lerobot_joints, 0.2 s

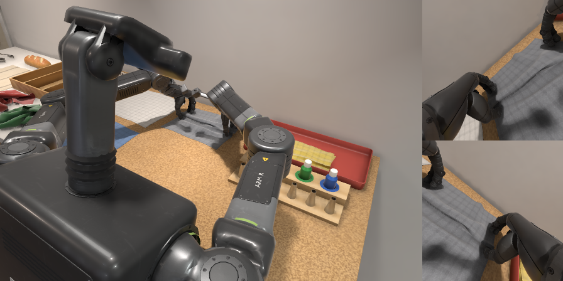R joints 104 -9 -92 45 58 -64 59, 711 107 817, 8 1 -100, 99 6 8, 41, tips 15 20 124, 24 76 126, 6 76 125, -10 40 66, -21 39 59. L joints 94 47 -74 74 64 -59 26, 711 311 817, 8 -1 -100, -99 7 -8, 40, tips 15 -21 124, 24 -76 125, 6 -76 125, -10 -40 66, -21 -40 59. Torso joints 140. Base. Camera -100 -305 1380, 71 43 -56, 54 -84 3
{"right_j1.pos": 104.5, "right_j2.pos": -9.1, "right_j3.pos": -92.3, "right_j4.pos": 45.2, "right_j5.pos": 57.7, "right_j6.pos": -63.9, "right_j7.pos": 59.4, "right_grip.pos": 43, "right_thumb_x.pos": 14.9, "right_thumb_y.pos": 19.6, "right_thumb_z.pos": 124.2, "right_index_x.pos": 23.7, "right_index_y.pos": 75.9, "right_index_z.pos": 125.8, "right_middle_x.pos": 6.1, "right_middle_y.pos": 75.9, "right_middle_z.pos": 124.9, "right_ring_x.pos": -9.5, "right_ring_y.pos": 40.5, "right_ring_z.pos": 65.5, "right_little_x.pos": -20.8, "right_little_y.pos": 39.2, "right_little_z.pos": 59.0, "left_j1.pos": 94.1, "left_j2.pos": 46.8, "left_j3.pos": -74.0, "left_j4.pos": 74.4, "left_j5.pos": 64.3, "left_j6.pos": -58.6, "left_j7.pos": 25.7, "left_grip.pos": 42, "left_thumb_x.pos": 15.1, "left_thumb_y.pos": -20.8, "left_thumb_z.pos": 124.1, "left_index_x.pos": 23.8, "left_index_y.pos": -76.0, "left_index_z.pos": 125.5, "left_middle_x.pos": 6.1, "left_middle_y.pos": -76.1, "left_middle_z.pos": 125.1, "left_ring_x.pos": -9.8, "left_ring_y.pos": -40.2, "left_ring_z.pos": 66.4, "left_little_x.pos": -21.1, "left_little_y.pos": -39.6, "left_little_z.pos": 59.2, "t1.pos": 139.7, "forward.pos": 0.0, "left.pos": 0.0, "turn_left.pos": 0.0}

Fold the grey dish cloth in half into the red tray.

{"right_j1.pos": 104.3, "right_j2.pos": -9.0, "right_j3.pos": -92.1, "right_j4.pos": 45.3, "right_j5.pos": 58.4, "right_j6.pos": -64.3, "right_j7.pos": 58.4, "right_grip.pos": 35, "right_thumb_x.pos": 15.0, "right_thumb_y.pos": 23.0, "right_thumb_z.pos": 123.8, "right_index_x.pos": 23.6, "right_index_y.pos": 70.5, "right_index_z.pos": 125.1, "right_middle_x.pos": 6.3, "right_middle_y.pos": 71.3, "right_middle_z.pos": 124.9, "right_ring_x.pos": -9.5, "right_ring_y.pos": 40.5, "right_ring_z.pos": 66.5, "right_little_x.pos": -20.8, "right_little_y.pos": 39.2, "right_little_z.pos": 60.0, "left_j1.pos": 94.1, "left_j2.pos": 46.7, "left_j3.pos": -74.1, "left_j4.pos": 74.4, "left_j5.pos": 64.6, "left_j6.pos": -59.3, "left_j7.pos": 25.5, "left_grip.pos": 38, "left_thumb_x.pos": 15.1, "left_thumb_y.pos": -22.7, "left_thumb_z.pos": 124.2, "left_index_x.pos": 23.8, "left_index_y.pos": -72.3, "left_index_z.pos": 125.5, "left_middle_x.pos": 6.1, "left_middle_y.pos": -73.0, "left_middle_z.pos": 125.1, "left_ring_x.pos": -9.8, "left_ring_y.pos": -40.2, "left_ring_z.pos": 65.0, "left_little_x.pos": -21.6, "left_little_y.pos": -39.7, "left_little_z.pos": 58.7, "t1.pos": 139.4, "forward.pos": 0.0, "left.pos": 0.0, "turn_left.pos": 0.0}
